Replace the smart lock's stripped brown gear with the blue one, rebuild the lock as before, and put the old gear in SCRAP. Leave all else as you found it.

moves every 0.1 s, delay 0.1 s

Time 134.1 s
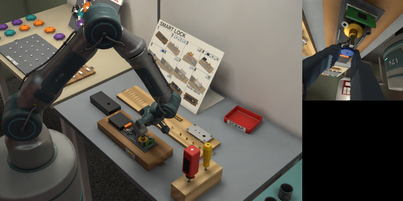C537 R481765555452579538432494427027e461634520

R499508499
R498509500
R498509500
R499509500
R499508500
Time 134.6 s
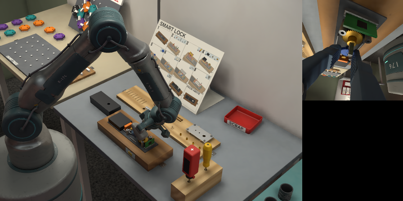C537 R481770555451578539432494426027e464637521

R499506500
hold
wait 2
R499499500500500500510
R499499500500500500507
hold
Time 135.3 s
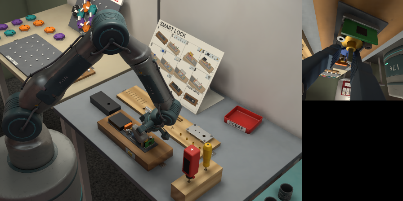C537 R481772555451578539433494426027e466639521

hold
R499499500
hold
hold
hold
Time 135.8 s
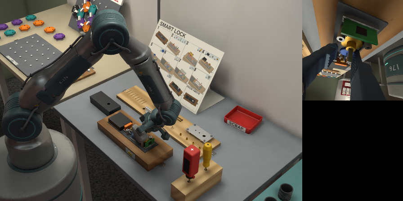C537 R481772555451578538433494426034e466639521

R498497499
R498493499
R498483499
R498473500500500499508
R500466503498500498500
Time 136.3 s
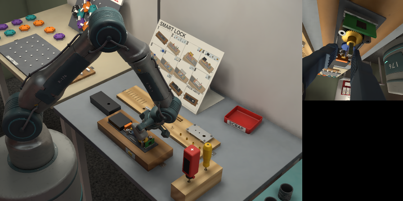C537 R481768554451578539432494427034e464637521

R503466510496500497500
R510475523491500493500
R515487533487500489500
R518499541484501487500
R520508543483501486500
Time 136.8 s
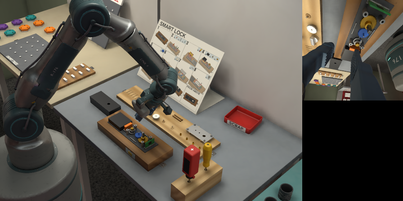C537 R486756565462589526431492428042e452627526

R520517542483501485500
R519523539485501486500
R516527535486501487500
R515528531488501489500
R510523522492501491500
